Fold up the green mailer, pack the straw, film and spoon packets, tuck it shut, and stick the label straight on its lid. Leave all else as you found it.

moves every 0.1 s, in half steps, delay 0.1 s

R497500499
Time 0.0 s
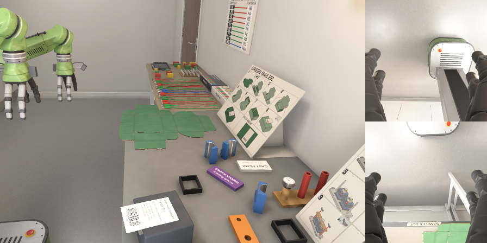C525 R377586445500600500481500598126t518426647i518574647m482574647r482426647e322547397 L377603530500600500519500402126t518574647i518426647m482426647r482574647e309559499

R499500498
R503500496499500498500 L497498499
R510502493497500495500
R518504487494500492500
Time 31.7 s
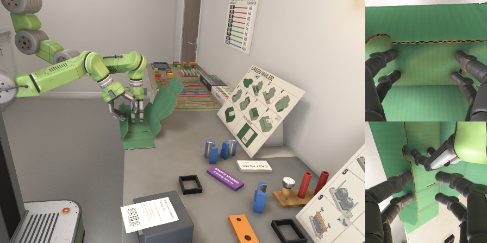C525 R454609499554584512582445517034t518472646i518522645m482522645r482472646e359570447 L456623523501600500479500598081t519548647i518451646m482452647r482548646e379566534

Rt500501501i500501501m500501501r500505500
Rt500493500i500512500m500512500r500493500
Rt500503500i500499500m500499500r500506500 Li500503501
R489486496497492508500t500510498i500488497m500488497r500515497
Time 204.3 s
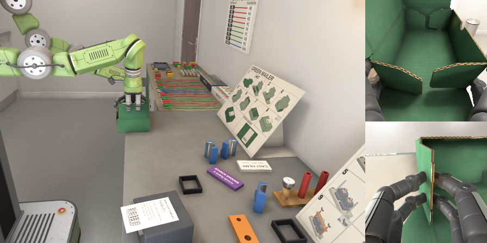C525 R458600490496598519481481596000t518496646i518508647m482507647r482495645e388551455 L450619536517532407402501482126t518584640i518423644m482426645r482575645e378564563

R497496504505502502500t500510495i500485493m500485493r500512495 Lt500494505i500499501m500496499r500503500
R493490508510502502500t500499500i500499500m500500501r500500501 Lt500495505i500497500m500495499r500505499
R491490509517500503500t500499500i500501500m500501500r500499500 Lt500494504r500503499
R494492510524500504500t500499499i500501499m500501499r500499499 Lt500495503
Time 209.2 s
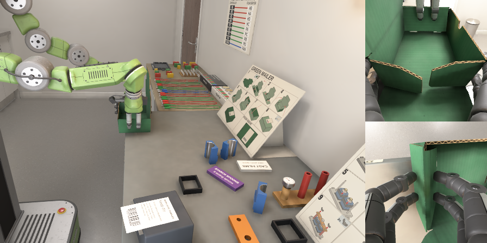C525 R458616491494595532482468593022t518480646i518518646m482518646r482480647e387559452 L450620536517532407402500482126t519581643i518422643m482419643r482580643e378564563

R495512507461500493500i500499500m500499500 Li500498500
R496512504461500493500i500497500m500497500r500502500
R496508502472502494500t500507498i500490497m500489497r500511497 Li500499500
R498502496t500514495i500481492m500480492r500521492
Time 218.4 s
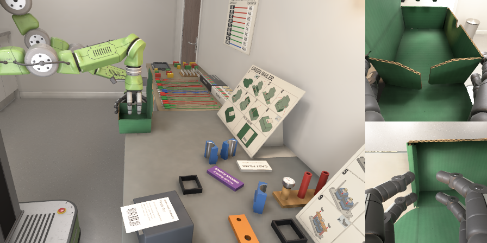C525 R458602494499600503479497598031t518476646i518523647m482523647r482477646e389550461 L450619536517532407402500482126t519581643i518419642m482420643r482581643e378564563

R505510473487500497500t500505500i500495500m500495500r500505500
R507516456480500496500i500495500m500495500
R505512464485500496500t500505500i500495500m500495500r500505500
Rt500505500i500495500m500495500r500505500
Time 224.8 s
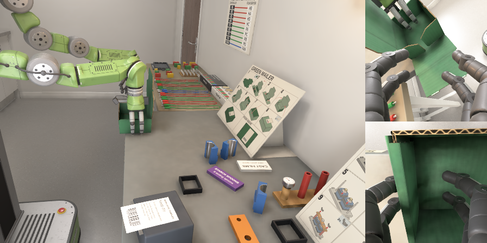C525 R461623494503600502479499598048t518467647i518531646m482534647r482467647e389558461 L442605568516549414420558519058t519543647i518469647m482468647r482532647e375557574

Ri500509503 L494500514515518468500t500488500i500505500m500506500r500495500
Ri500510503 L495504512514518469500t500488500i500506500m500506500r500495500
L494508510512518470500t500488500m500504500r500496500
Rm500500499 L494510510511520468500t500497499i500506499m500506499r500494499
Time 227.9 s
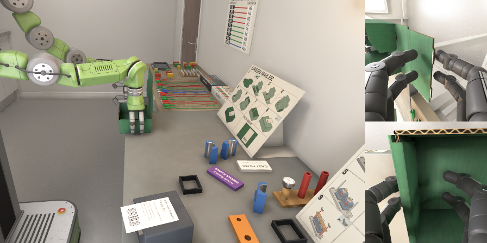C525 R461623494503600502478499598050t518467647i518533647m482533646r482467647e389558461 L441626565518559421488581558024t519520647i518480647m482480647r482520647e370571569

L504452476
L504430485
L505424482e494494487
L505428475e496496487
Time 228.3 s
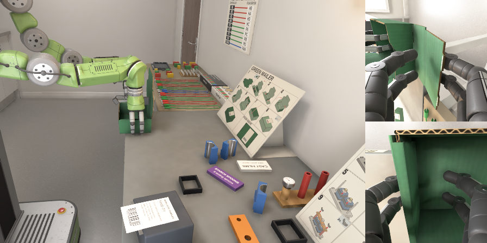C525 R461623494503600502478499598050t518467647i518533647m482533646r482467647e389558461 L442614561518559421488581558025t519520647i518480647m482480647r482521647e368571566

Ri500516502 L507430465
L509438455
Ri500516502 L511444445t500499499r500498499
L513452440
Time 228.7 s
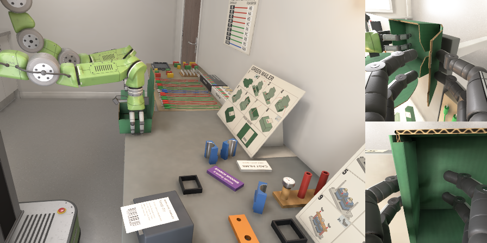C525 R461623494503600502478499598051t518467647i518533646m482533646r482467647e389558461 L443601552518559421488581558025t519521647i518480647m482480647r482521647e367570561

L513462436t500498499
L513472431
L514484428
L513498431
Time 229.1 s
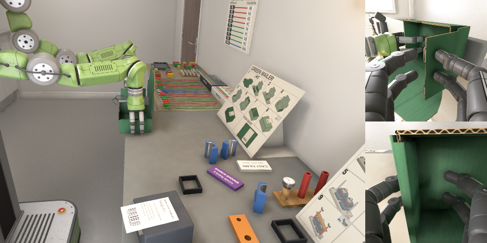C525 R461623494503600502478499598051t518467647i518534646m482533646r482467647e389558461 L446595540518559421488581558024t519520646i518480647m482480647r482520646e367570557

L513514436t500501500r500498500
Ri500515503 L512526461505500502500
L512534501518500505500
L507538537529500504500t500501501r500501500
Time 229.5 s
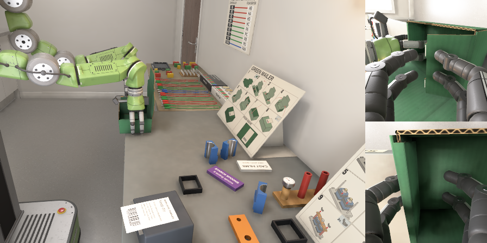C525 R461623494503600502479499598051t518467647i518534646m482533646r482467647e389558461 L449599531517563424487577562023t519518645i518480647m482480647r482518646e367571553

L498536555531500505500
L493536548t500503502
L495540527496500500500t500501501
L498544505476500496500
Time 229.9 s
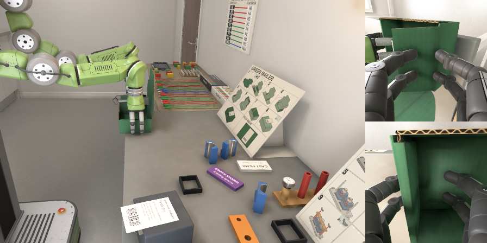C525 R461623494503600502478499598051t518467647i518534647m482533646r482467647e389558461 L448605540515573433486569571025t519521647i518480647m482480647r482520646e368571554

L501536493466500495500
L502524490465498493500i500502500
L501514493465498493500t500500499i500503499
L500510496472500494500
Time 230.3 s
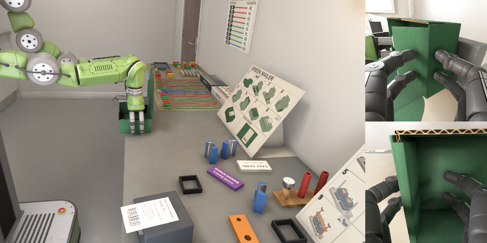C525 R461623494503600502478499598050t518467647i518533647m482533646r482467647e389558461 L448610539518555418489584554026t519520647i518478647m482479647r482521646e368573557

Li500504499m500502499r500499501
Li500504499
Lt500498499i500506498m500506498r500499500
Ri500517502 Lt500494498i500510497m500510497r500494499
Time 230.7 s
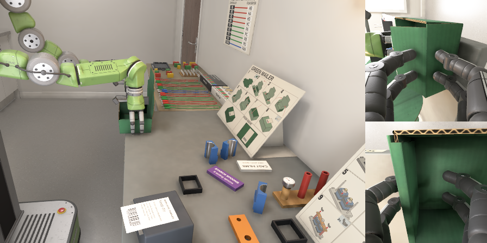C525 R461623494503600501479499598049t518467647i518532647m482533646r482467647e389558461 L448611540519547414491588546026t519520646i518478647m482480646r482520645e368573558

L501510488
Ri500517502 L501522488m500507498
R495520498i500518502 L501532488
L503540487
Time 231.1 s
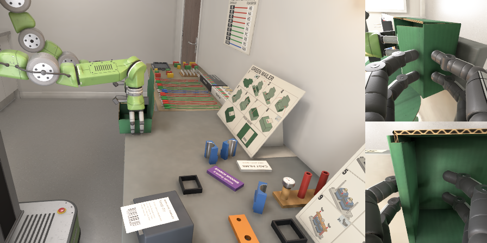C525 R461623494503600501479499598049t518467647i518532646m482533646r482467647e389558461 L448612540520547414491588546016t519514644i518481646m482482646r482515643e369573559

L503538487t500502501i500506498r500502502
Lt500502501i500507498m500507498r500506504
Ri500518502 L500514487507502505500
L501498484520500508500t500499500i500513497m500513497r500504503
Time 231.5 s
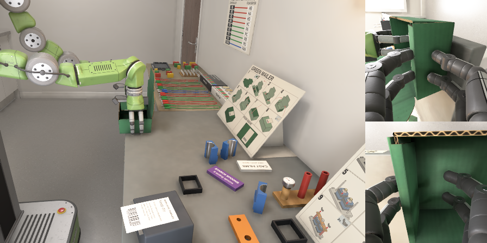C525 R461623494503600501479499598051t518467647i518533646m482533646r482467647e389558461 L449615540520547414492588547024t519515645i518476646m482477646r482511642e369574559

L502490481531500509500t500498500i500514497m500514497r500501502
L501496479538500510500i500511498m500511498r500500502
L501504479538502510500t500499500i500505499m500506499r500499500
L502510481538502510500t500501500i500501500m500502500r500499500
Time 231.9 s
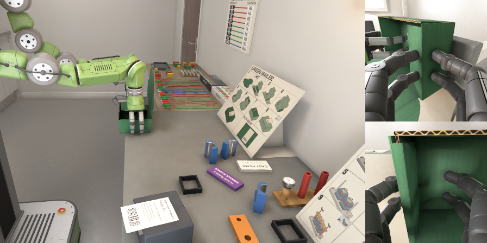C525 R461623494503600501479499598051t518467647i518534646m482533646r482467647e389558461 L449613539517567428487574566016t519516646i518484644m482484644r482517645e368573554

L502514481538502510500t500501500i500499501m500499501r500499500
L502516481538500510500t500502501i500498502m500498502r500501501
Ri500516503 L500518482538500510500i500498502r500502501
L500520482538500510500t500501500i500500501r500501500
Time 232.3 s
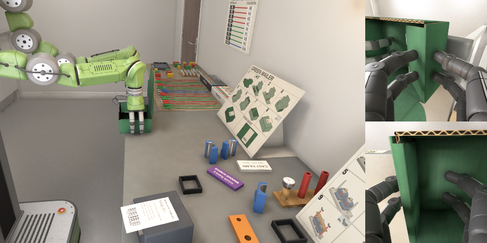C525 R461623494503600501479499598051t518467647i518534646m482533646r482467647e389558461 L449614537512585449483553583022t519518646i518480646m482481646r482518645e369572549

L499522485538500510500r500501500
L500520487538500508500i500501500m500501500
Ri500515502 L500520487538500508500t500497499i500504499m500505499r500495499
L501518488539500507500t500494499i500507499m500507498r500492498
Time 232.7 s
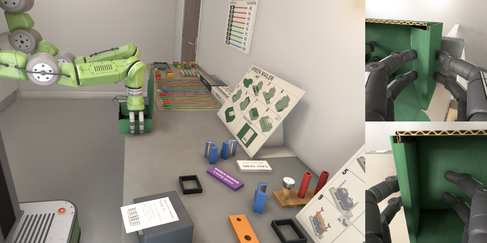C525 R461623494503600502479499598052t518467647i518534647m482533646r482467647e389558461 L449616536507596473481528594023t519519646i518480646m482480646r482519645e371571544

Ri500514502 L501518488539500507500i500507498m500508497r500490497
L500520487538500508500t500493498i500506498m500507498r500490497
L501516488530500507500t500493498i500505498r500490497
L499514494t500492497i500505498m500505499r500489496
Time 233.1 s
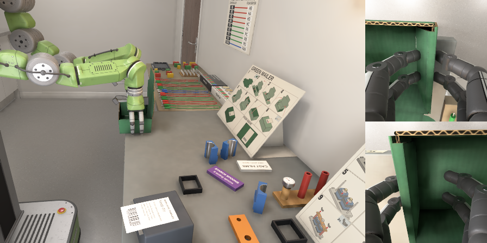C525 R461623494503600502479499598051t518467647i518534646m482533646r482467647e389558461 L449618536502600498480502598016t519518645i518485644m482486644r482517644e373570538

L497514499t500491497i500506499m500506499r500487496
Ri500514503 L496512502t500490497m500507499r500485495
Ri500513503 L497512504t500489496i500508498m500508498r500484494
L498512505t500489495i500510497m500510497r500483493
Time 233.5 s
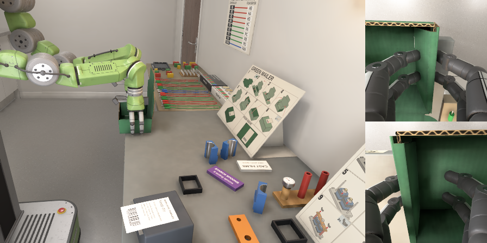C525 R461623494503600502479499598052t518467647i518534647m482533646r482467647e389558461 L449618536502600500480500598016t519516645i518485645m482485644r482516644e373570538

L496512506t500488495i500511497m500512497r500482493
Lt500487495i500512496m500513496r500481492
Ri500512502 L497512504t500487494i500514495m500515495r500480491
Ri500511502 Lt500487494i500516494m500516494r500479490
Lt500486494i500517494m500518494r500478490
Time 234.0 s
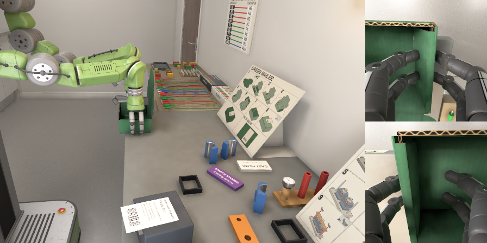C525 R461623493503600502479499598052t518467647i518535647m482533646r482467647e389558461 L449618537502600499480501598015t519515645i518484645m482485645r482515644e373570538

Lt500485493i500518493m500519493r500477489
Ri500510503 Lt500484492i500519492m500520492r500476487
Lt500483492i500520492m500521492r500475487
Li500521491m500522491r500474486
Ri500510502 Lt500482491i500523490m500523490r500473485
Lt500481490m500524489r500472484
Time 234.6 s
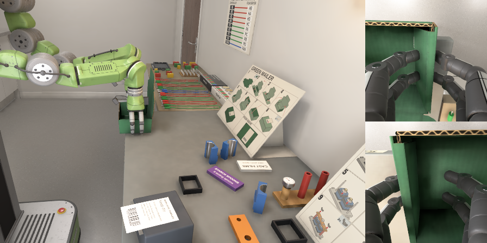C525 R461623494503600502479499598051t518467647i518534647m482533646r482467647e389558461 L449618537502600499480501598014t519515645i518485644m482485644r482515644e373570538

Ri500510502 Lt500480490i500524490m500525489r500471484
Li500525489m500526489r500470483
L498508501t500479489i500526488m500527488r500469482
Ri500509503 L498504501t500478488i500527487m500528487r500468481
L498500501i500528487m500529486r500467480
L498496501t500477487i500529486m500530485r500467479
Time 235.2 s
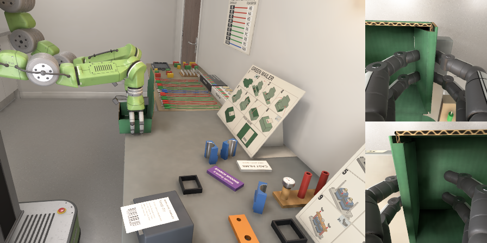C525 R461623494503600502479499598051t518467647i518534647m482533646r482467647e389558461 L449618537502600499480501598013t519514644i518485644m482485644r482514643e373570539

L498496501
L498496501
hold
Li500527487m500527487r500467479
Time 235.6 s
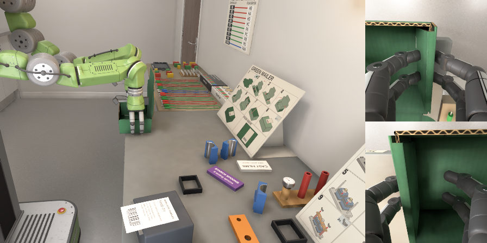C525 R461623494502600502478499598051t518467647i518533647m482533646r482467647e389558461 L449618537501600499480501598007t519512644i518489643m482490643r482512643e373570539

Li500523489m500523489r500468479
Ri500510502 Lt500482490i500520490m500520490r500471481
hold
hold
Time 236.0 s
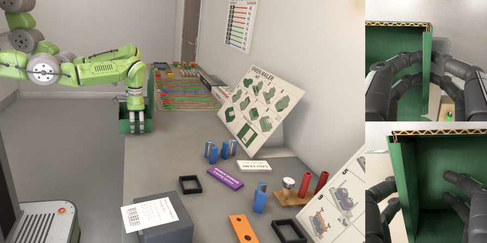C525 R461623494503600502478499598050t518467647i518533646m482533646r482467647e389558461 L449618538501600500480500598003t519510643i518491643m482491643r482510642e373570539

hold
hold
Ri500510503
L501500497t500490495i500511495m500511495r500484491
Re495506503 L501508497t500501500i500501500m500501500r500499500e502510499
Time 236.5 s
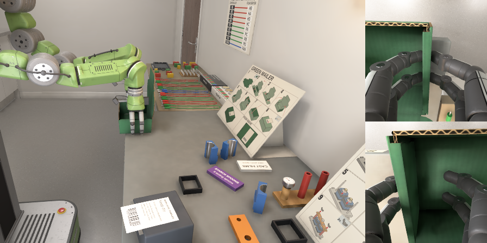C525 R461623494503600502478499598050t518467647i518533646m482533646r482467647e389558461 L449618538501600500480500598003t519510643i518491643m482491643r482510642e373570538

L501510497i500499500m500499500r500501500
Lt500501500i500499500m500499500r500501500
Lt500501500i500498500m500498500r500501500
L501506497t500502500i500497500m500497500r500501500
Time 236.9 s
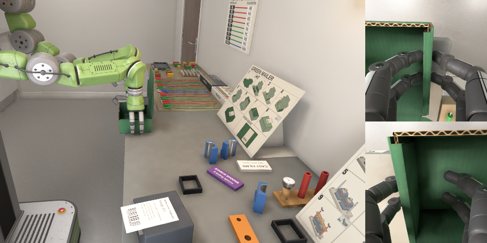C525 R461623494503600502479499598051t518467647i518534646m482533646r482467647e389557461 L449619537501600500480500598008t519513643i518489643m482489643r482513643e373571538

Ri500509503 Lr500501500
hold
hold
L500500500
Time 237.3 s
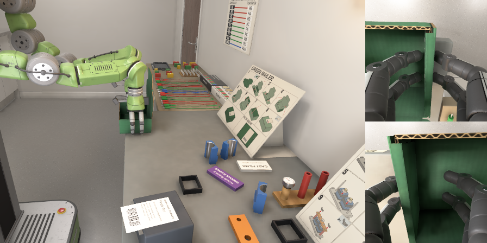C525 R461623494503600502479499598051t518467647i518533646m482533646r482467647e389557461 L449619537501600500480500598013t519515644i518487643m482487643r482515643e373571538

L500482500r500499499
L502448499t500500499
L505428502504500500500t500507503i500498503m500498503r500507503
L504434504513500503500r500507504
L504458504513500505500i500500502m500500502r500506503
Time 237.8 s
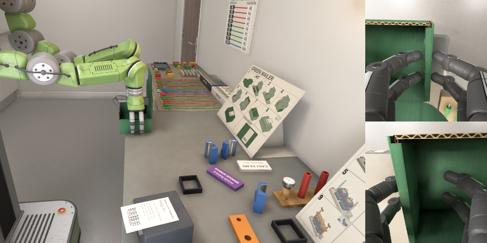C525 R461623494503600502479499598051t518467647i518533646m482533646r482467647e389557461 L449609537501600502480498598018t519519645i518485645m482485645r482518644e375566538

Li500503501m500503501
Li500504500m500504500
Li500505500m500504500
Li500505500m500505500
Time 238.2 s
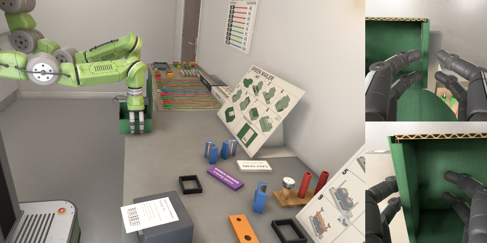C525 R461623494503600502479499598051t518467647i518534646m482533646r482467647e389557461 L450605538500600507480493598018t519522646i518487647m482488646r482522646e376565537

Li500505500m500504500
Ri500508504 L500506500i500505500m500505500
L500518500i500505500m500505500
L500526500t500495499i500507497m500506497r500493498
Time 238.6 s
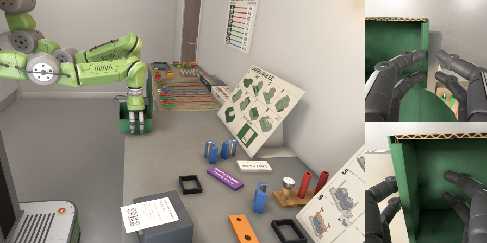C525 R461623494503600502479499598050t518467647i518533647m482533646r482467647e389557461 L450606538499600507480493598013t519522647i518493647m482493647r482522646e376565537

Ri500509503 L501526502t500483494i500520488m500520488r500477491
Ri500509502 L499526503t500496500i500498501m500501501r500497501
L497530508t500499502i500494503m500494503r500501503
Ri500506501 L498532510t500500502r500506503
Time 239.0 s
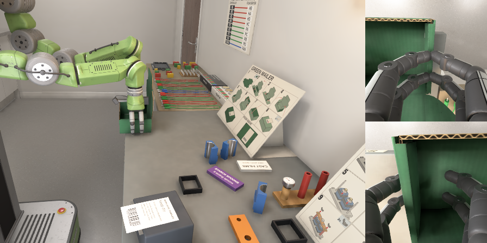C525 R461623494503600502479498598053t518467647i518535648m482533646r482467647e389557461 L450609537500600506480494598000t519513644i518500642m482500643r482513644e376566537

Ri500505501 Lt500501500i500494503m500495503r500500501
Ri500505501 L497514508t500490496i500509497m500510496r500484494
Ri500504502 L497486508t500481490i500521488m500523487r500470484
Ri500504502 L501468493494500501500t500484492i500518490m500519489r500476487
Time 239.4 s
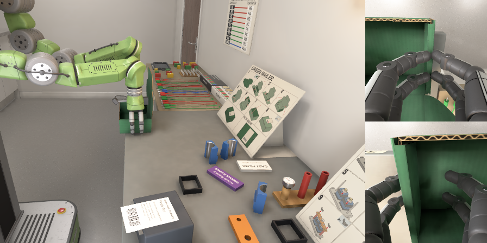C525 R461623494503600502479498598052t518467647i518535647m482533646r482467647e389557461 L450609537500600507480494598000t519511645i518499643m482499643r482512645e376566537

L506458468485500496500t500497498i500503497m500503496r500490495
Ri500503502 L506470457482500495500t500509502i500484503m500484502r500507501
L502488472487500497500t500513502i500478503m500478503r500513502
L502498490i500481503
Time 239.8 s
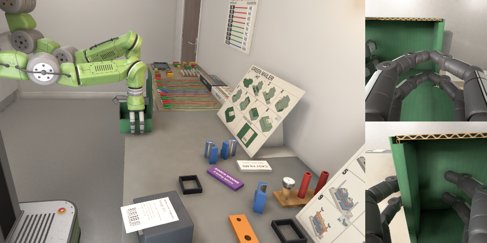C525 R461623494503600502479499598052t518467647i518534646m482533646r482467647e389557461 L451603531502600498480503598006t519514645i518492644m482492644r482512644e377563537

hold
Ri500503502 Li500496501
Ri500502502
Lm500499500
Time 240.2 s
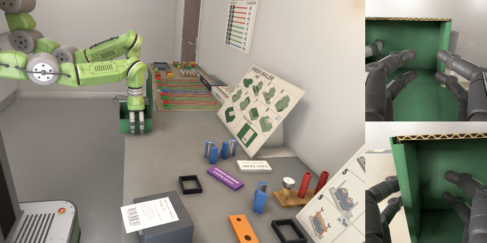C525 R461623494503600502479499598052t518467647i518535646m482533646r482467647e389557461 L451603531502600496480504598030t519523646i518477647m482478646r482523646e377563537

Ri500502503 L498502501
hold
Ri500501503
hold
Ri500501502
R496514496t500497500i500504502m500503500r500497500e495514503 L500500504497500499500e500498500
R496482496t500492500i500511502m500508500r500492500 L500498522487498497500
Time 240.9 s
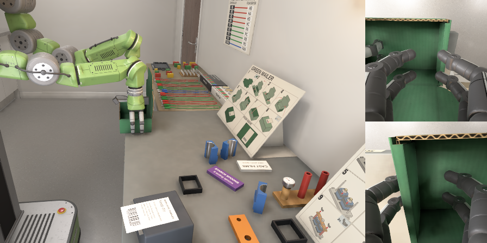C525 R461623494503600502479498598051t518467647i518534647m482533646r482467647e389558461 L451603531502600496480504598030t519523646i518477647m482477646r482523646e376563537

R494446496t500488500i500517501m500513500r500487500 L499496543474496493500
R496412504i500513499m500510500r500490500 L496492555466494490500
R489406514i500504498 L494492559464494491500
R473430545497498504500i500498499 L494492559464494491500
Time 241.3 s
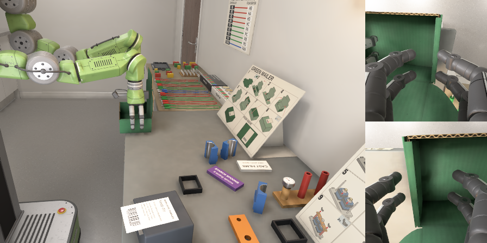C525 R461611494504600501479500598078t518455647i518549648m482545646r482455647e388553461 L452602539507597479478523595030t519523646i518477647m482477646r482523646e373564545

R461466575t500499500i500497499 L494494556464494491500
R475518575498500505500 L496496555464494491500
R495562554500500504500 L499496556464494491500
R511582526 L502496555467494492500
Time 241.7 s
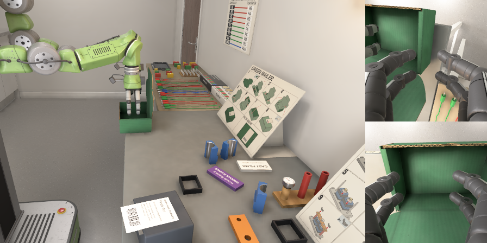C525 R455608507501600499479501598076t518454647i518546647m482545646r482454647e390551468 L451601550515588455476547585030t519523646i518477647m482477646r482523646e371564555

R513576509 L508494552467494492500
R508562498 L528496548469492491500
R500546496 L552496541471490490500
R498526496 L577498529475490490500
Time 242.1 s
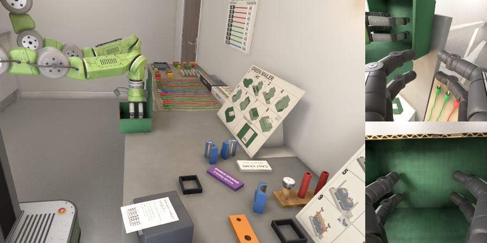C525 R457623510500600499478501598076t518454647i518546646m482545646r482454647e392555469 L455600561523574437476567570030t519523646i518477647m482477646r482523646e375562564

L590500511480490492500
L576502473488492495500
Ri500501501m500501501 L541502439
Rm500502501 L483502439
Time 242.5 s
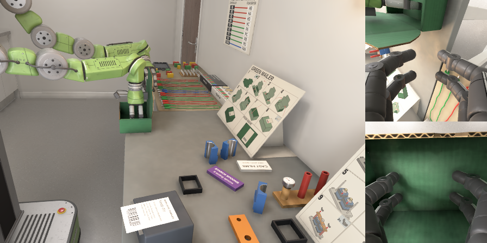C525 R457623510501600500478500598075t518454647i518545646m482545646r482453646e392555469 L471599561529564429476577559030t519523646i518477647m482477646r482523646e384558567

L439500459499500498500
Ri500502501 L428502476494510496500
Rm500502501 L437504480489522496500
L446504473487526497500i500499500
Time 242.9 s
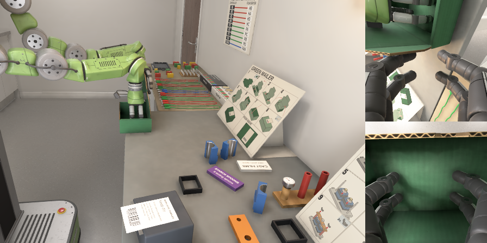C525 R457623510501600501478500598075t518454647i518546646m482545647r482454646e392555469 L460599552528562427480578559029t519523646i518478647m482477646r482523646e374564562

Rr500501501 L455504462488522499500
Ri500502501m500503500r500501501 L465504444493514499500
L484500432
L512500429
